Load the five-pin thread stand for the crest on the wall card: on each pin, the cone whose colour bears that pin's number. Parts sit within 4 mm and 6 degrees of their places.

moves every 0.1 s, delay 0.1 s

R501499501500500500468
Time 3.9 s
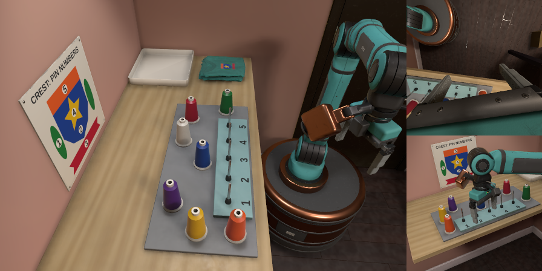C544 R597628369500600500531500405110

R493502499
R480506496
R465512491
R452516487
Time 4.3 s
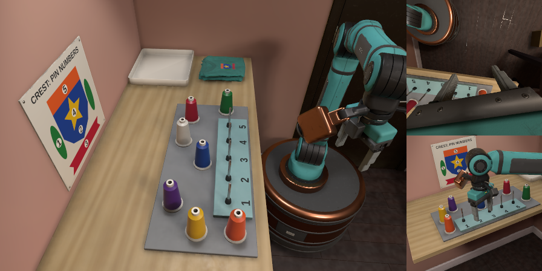C544 R594630368500600500531500405078

R446519485
R442521485
R442521485
R442522485
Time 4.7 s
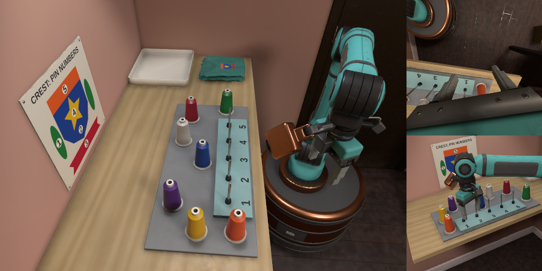C544 R575637362501600500531500405078

R442521485
R442521485
R442521485
R442521485
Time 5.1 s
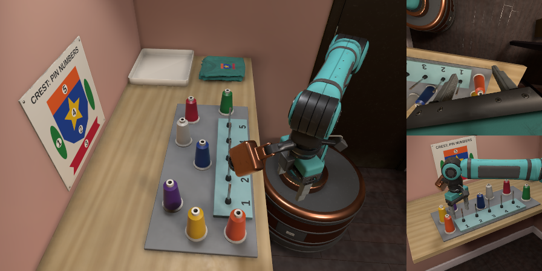C544 R555645356501600500531500405078

R442521485
R442522485
R448520487
R457516489
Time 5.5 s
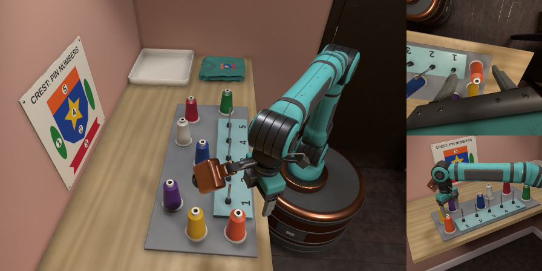C544 R534653350501600500531500405078

R472510493
hold
hold
R500498502
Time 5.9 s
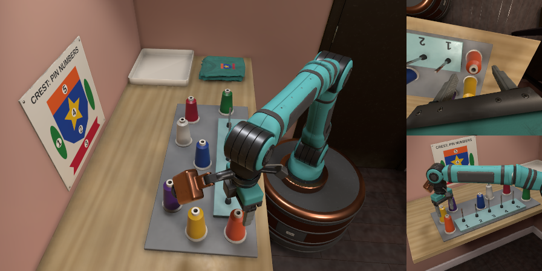C544 R525657348500600500531500405078

hold
R500499501
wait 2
R501497502
R502497502
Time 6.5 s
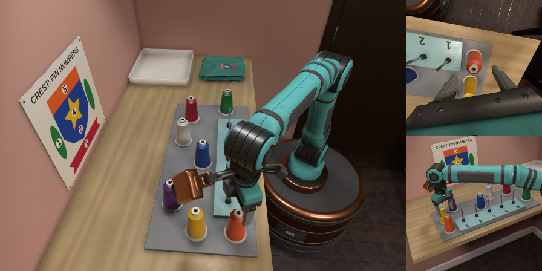C544 R525657348500600500531500405078

hold
hold
hold
R500501501
R500516502
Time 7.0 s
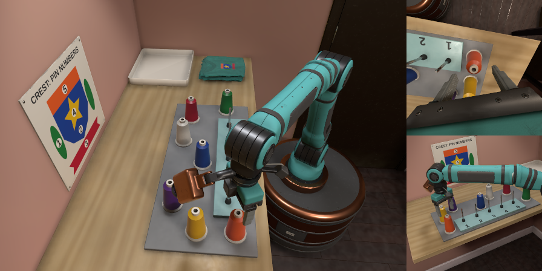C544 R525656348500600500531500405078

R500532502
R500539502
R500535501
R500525501
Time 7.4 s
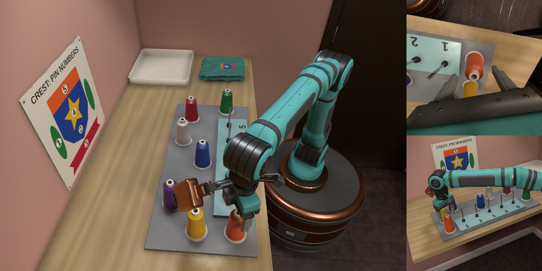C544 R525667348500600500531500405078

R501516501
hold
R501502501
hold
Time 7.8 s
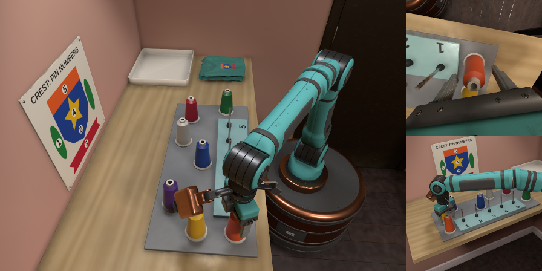C544 R525672348500600500531500405078

R500499501500500500462
hold
hold
hold
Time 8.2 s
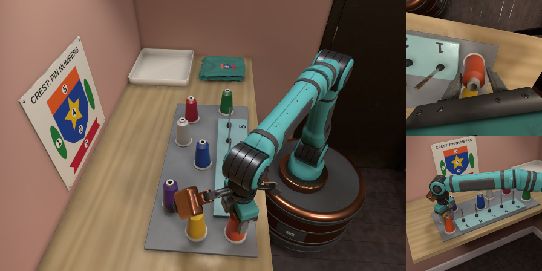C544 R525673348500600500531500405048

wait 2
R501496502
R501485502499500500490
R501470502
R501453506
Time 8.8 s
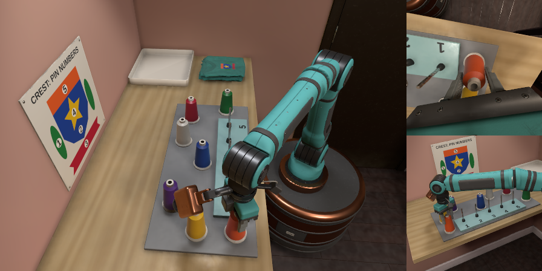C544 R525670348500600500531500405048

R501443511
R502439521
R502441530
R502448541
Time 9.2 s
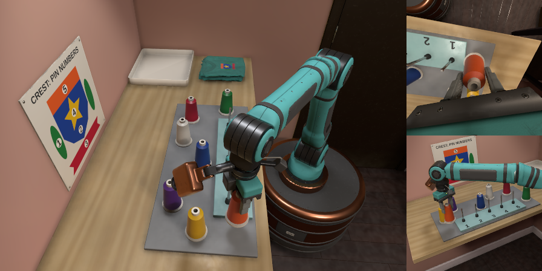C544 R525652352500600500531500405048

R502457549
R502467557
R503476562
R503483565
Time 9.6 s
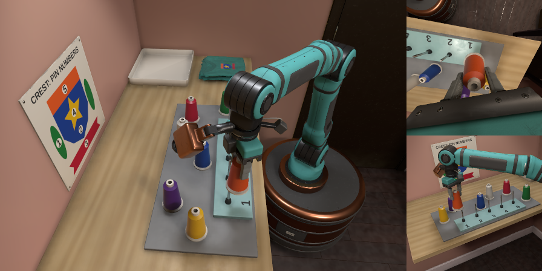C544 R525638369500600499531499405048

R503488566
R503491567
R503494567
R503496567
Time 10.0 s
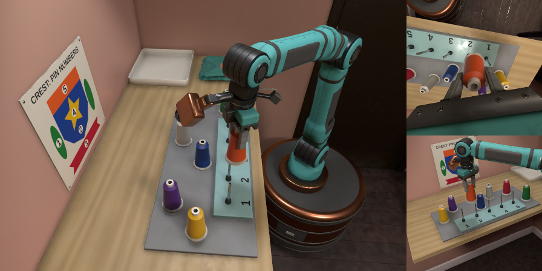C544 R525635391500600499531499405048

R503497567
R503498567
R503499567
R503499567
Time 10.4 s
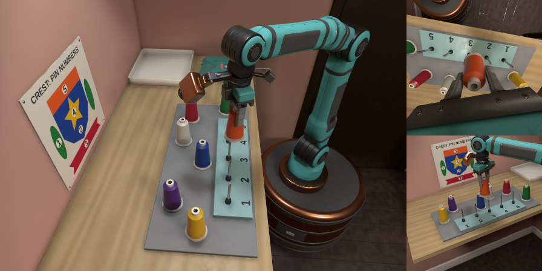C544 R526634414500600499531499405048

R503500567
R503501567
R503503567
R503506566
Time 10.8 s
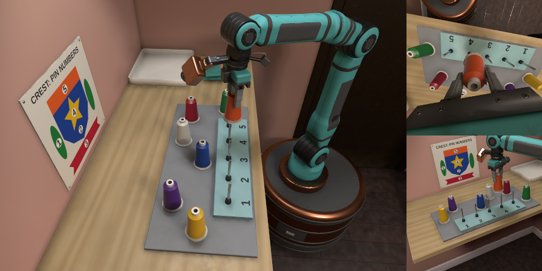C544 R526635437500600499531499405048

R503510564
R503512554
R502511542
R501507525
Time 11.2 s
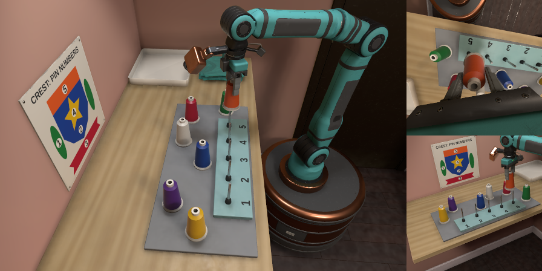C544 R527638458500600499531499405048

hold
hold
hold
hold
hold
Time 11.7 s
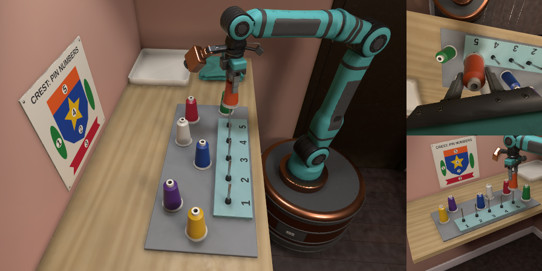C544 R527640462500600500531500405048

hold
hold
R501499500
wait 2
R502516500
R502534500
R502551500
R502557500
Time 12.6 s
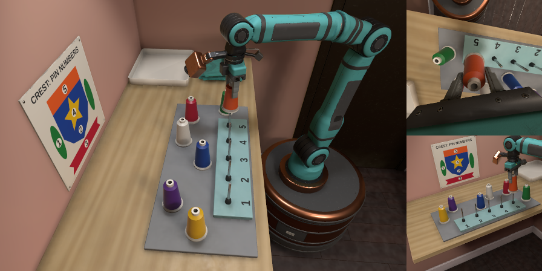C544 R527647462500600500531500405048

R502552500
R501542500
R501528500
R501518501
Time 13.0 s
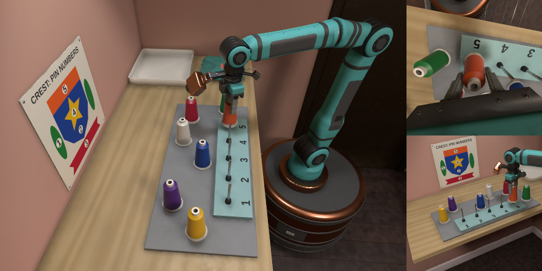C544 R527665462500600500531500405048

R501509501
R501504501500500500530
R501501500
hold
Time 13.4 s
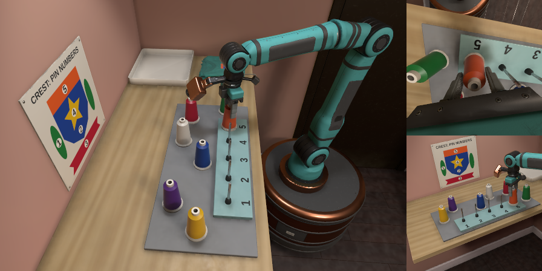C544 R527669462500600500531500405060

hold
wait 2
R501486500
R501473502
R501460509
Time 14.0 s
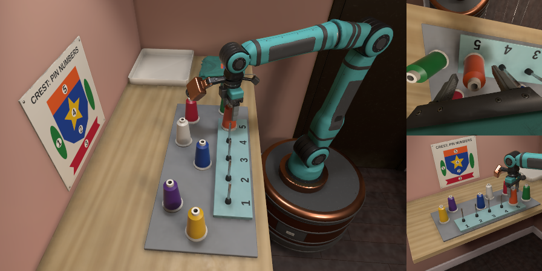C544 R527668462500600500531500405078

R501456519
R500465534
R500478547
R499492556
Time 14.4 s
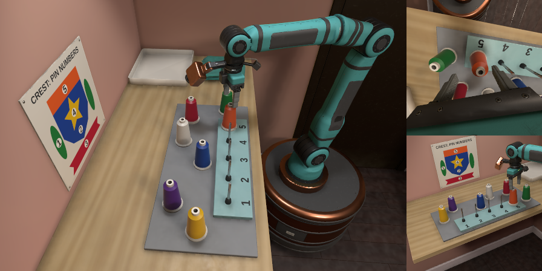C544 R527655468500600499531499405078

R500500557
R500507548501500501500
R500511536
R500510521
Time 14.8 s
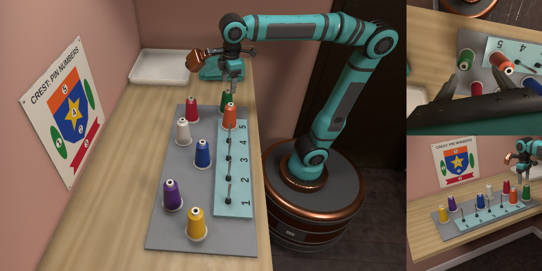C544 R526654486500600499531499405078

hold
hold
hold
hold
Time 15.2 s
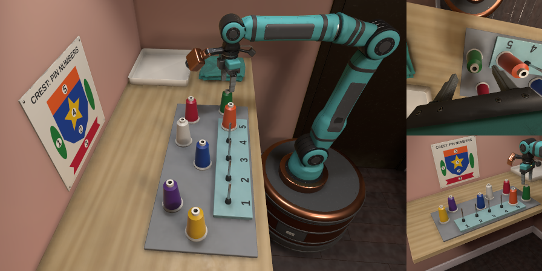C544 R526656491500600500531500405078

R502517499
R502533499
R502541499
R501536499
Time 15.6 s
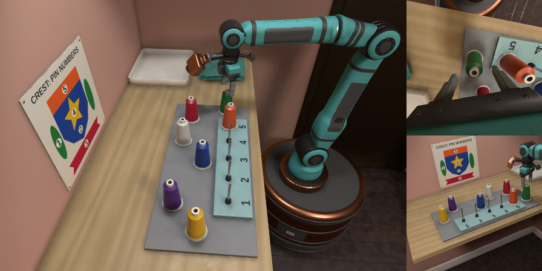C544 R526663491500600500531500405078

R501526500
R501517500
hold
hold
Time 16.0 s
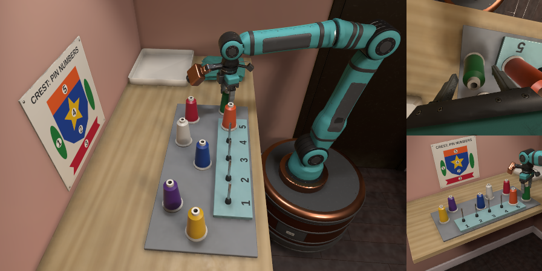C544 R526672491500600500531500405078

R501500500
R501499500500500500462
hold
hold
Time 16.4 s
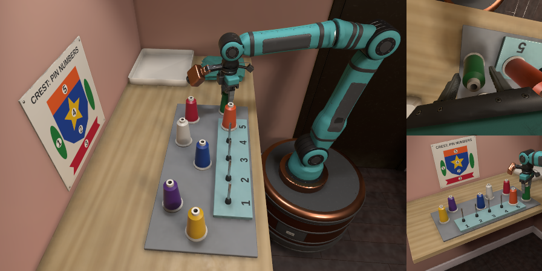C544 R526673491500600500531500405055

hold
R501497500
R501485500500500500493
R501469500
R501450498
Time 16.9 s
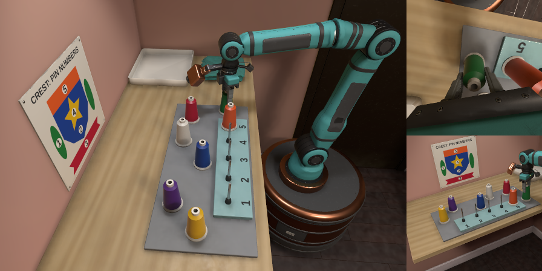C544 R526672491500600500531500405046

R501438496
R500432489
R500433481
R499442466
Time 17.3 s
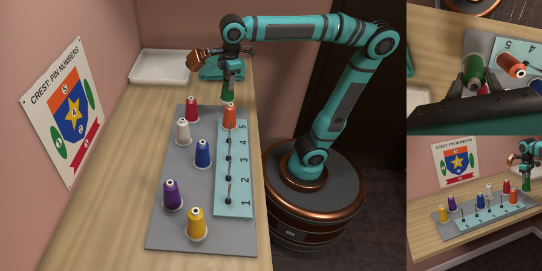C544 R526653489500600500531500405046

R499454452
R498469440
R498480434
R497488431
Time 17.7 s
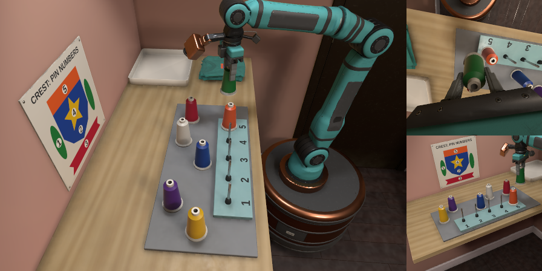C544 R525636475500600501531501405046

R497491429
R497495429
R498496428
R498498428
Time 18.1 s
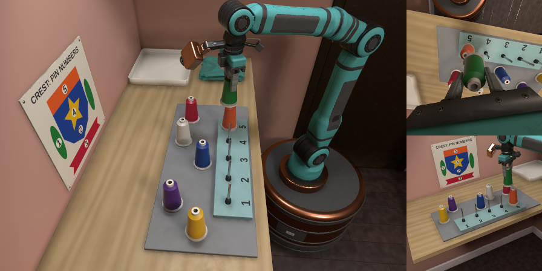C544 R524632451500600501531501405046

R497499428
R497501429
R497501429
R497502429
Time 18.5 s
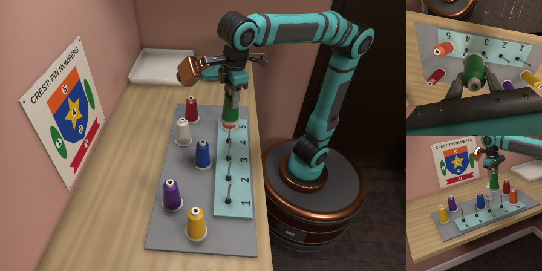C544 R523632426500600501531501405046

R497502429
R497504429
R497506430
R497510431
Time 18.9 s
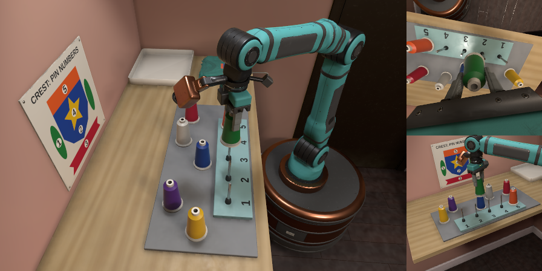C544 R522633401500600501531501405046

R497514434
R498516444
R499516458
R500510476
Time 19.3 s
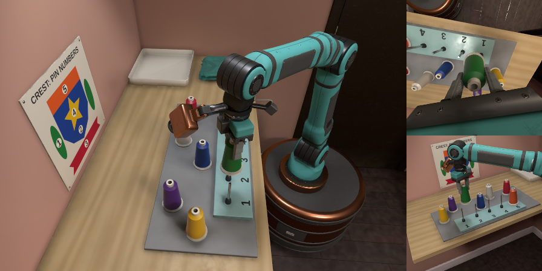C544 R521638378500600501531501405046

R500504490
hold
hold
hold
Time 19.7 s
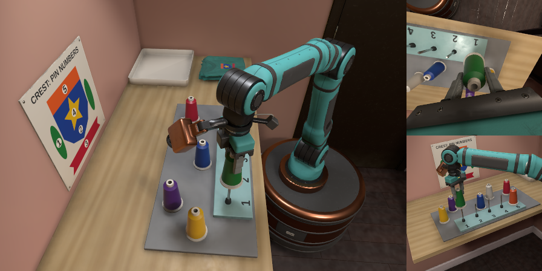C544 R521640372500600500531500405046

hold
hold
R500498503
hold
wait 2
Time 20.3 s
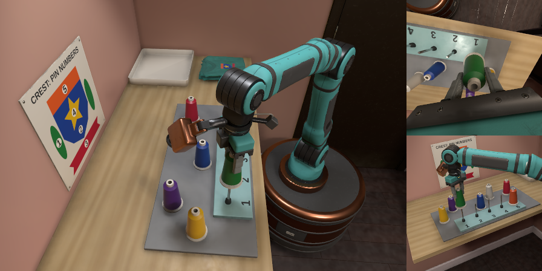C544 R521640372500600500531500405046

hold
R501515501
R500533502
R500551502
R500557502
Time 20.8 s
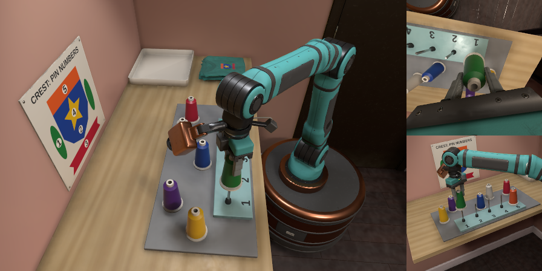C544 R521645372500600500531500405046

R500552501
R501542501
R501528501
R501517502
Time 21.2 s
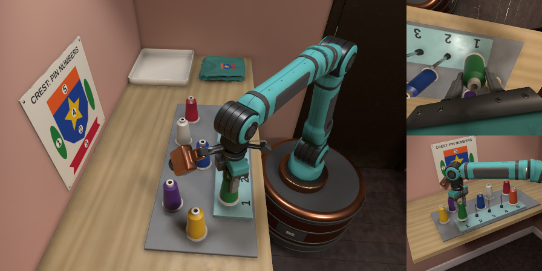C544 R521664372500600500531500405046

R501508502
R500504501500500500532
hold
hold
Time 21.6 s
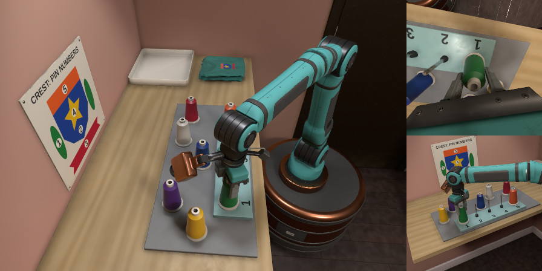C544 R521669372500600500531500405059

hold
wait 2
R501485501
R499473499
R490463491
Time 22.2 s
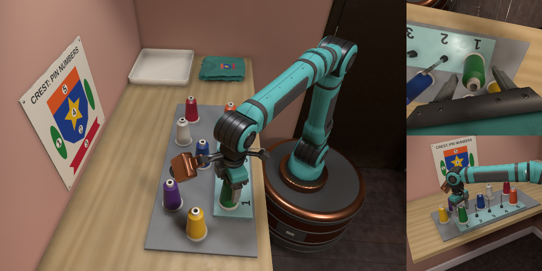C544 R521668372500600500531500405078

R479464482
R467473472
R461482466
R457491463
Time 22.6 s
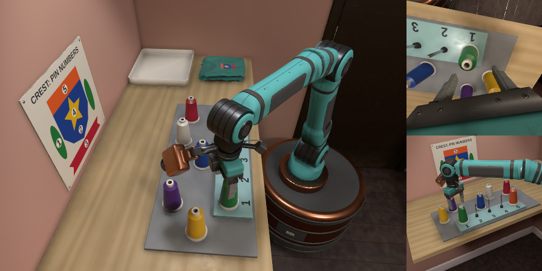C544 R515657367500600500531500405078

R457496463
R463502468
R472505475
R484505486
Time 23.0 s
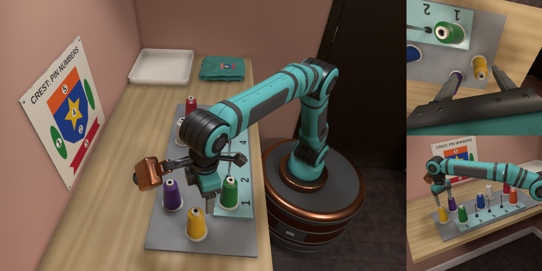C544 R500655353500600500531500405078

hold
hold
hold
R500499501
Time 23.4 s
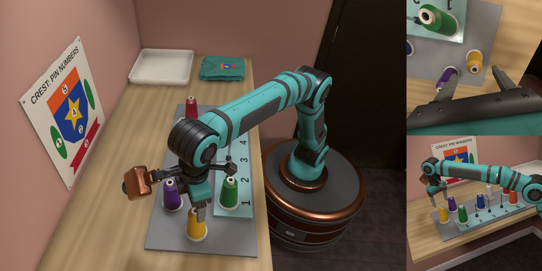C544 R496656350500600500531500405078

hold
R500508501
R499525501
R499537500
R500538501
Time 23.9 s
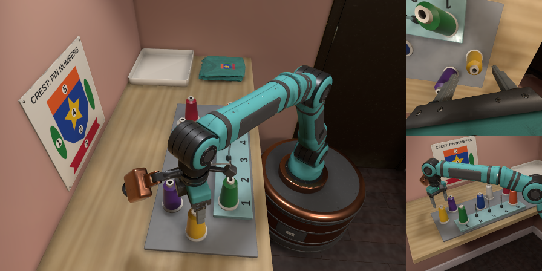C544 R496660350500600500531500405078

R501530501
R501520502
R501511501
hold
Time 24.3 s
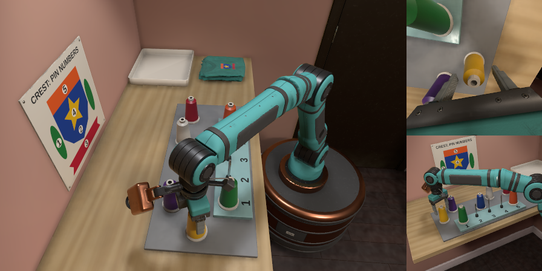C544 R496672349500600500531500405078

hold
hold
R500498501500500500462
hold
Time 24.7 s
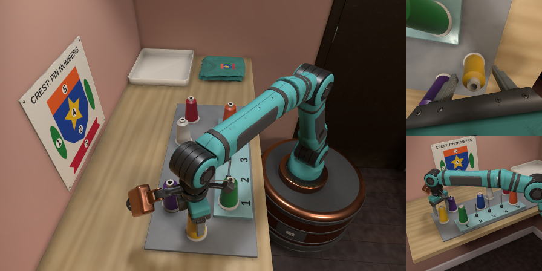C544 R496673349500600500531500405078

hold
hold
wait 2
R501491502499500500493
R501478503
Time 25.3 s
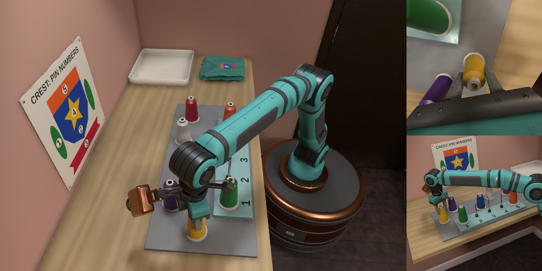C544 R496673349500600500531500405046

R503463509
R507451518500500500504
R510445528
R513444535
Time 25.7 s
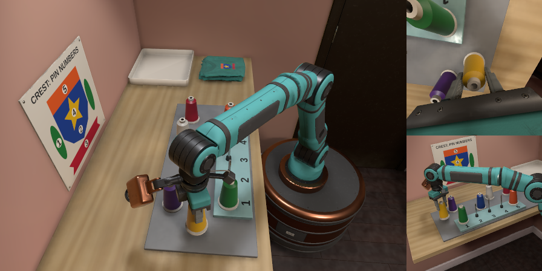C544 R496663351500600500531500405046

R514448540
R516453545
R517460550
R519467555
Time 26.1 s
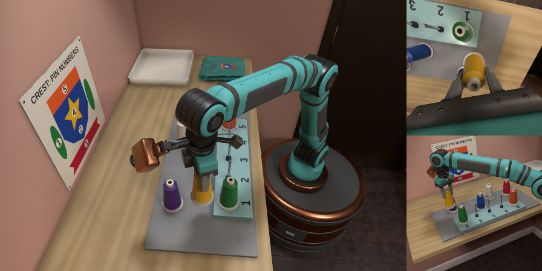C544 R501645364500600500531500405046

R520475559
R521481561
R521487563
R522492563
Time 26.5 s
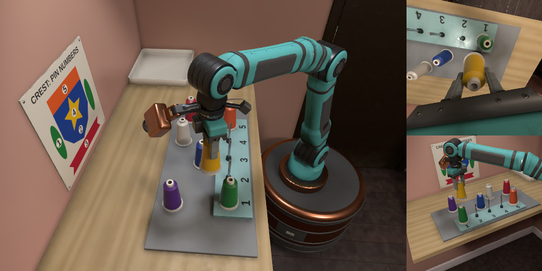C544 R507636384500600500531500405046

R522495563
R522497563
R522499563
R522501564
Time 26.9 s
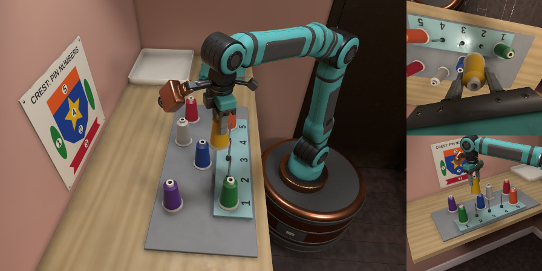C544 R514635405500600500531499405046

R522504563
R521508562
R519511556
R516513546
